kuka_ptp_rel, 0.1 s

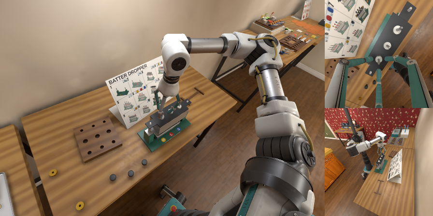R joints 118 53 -108 111 -74 88 63, 440 -181 1079, 0 1 -100, -99 13 0, 42, tips 0 -27 200, 24 14 199, -24 14 200. Torso joints 380. Base. Camera 216 175 1627, 34 -53 -78, -73 -67 13

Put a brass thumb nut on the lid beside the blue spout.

PTP_REL {A1 0.45, A2 -1.69, A3 0.08, A4 -0.12, A5 0.46, A6 -0.12, A7 -1.14}
GRIP(42.2)
